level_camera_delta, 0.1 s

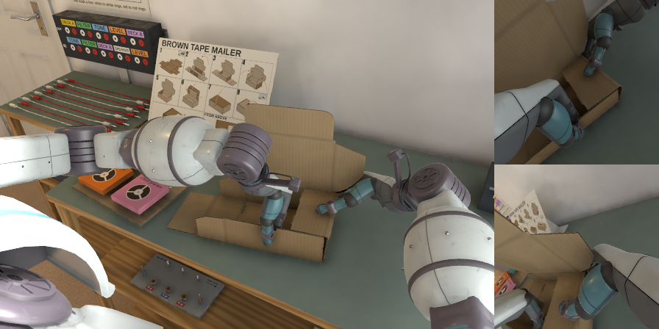R 144 643 707, -87 49 3, 21 32 92, 47, tips 34 13 153, 21 105 154, 9 54 85. L 13 664 643, -11 96 -25, -42 -27 -87, 0, tips 21 -40 152, 26 -58 151, 6 -57 150. Base. Camera 710, -4 59 81, 100 6 0

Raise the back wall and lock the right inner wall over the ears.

R502498499500508511496t488503500i500497500m500500501 L501510500501500500500t503471490i502512495m500500500 B500500500
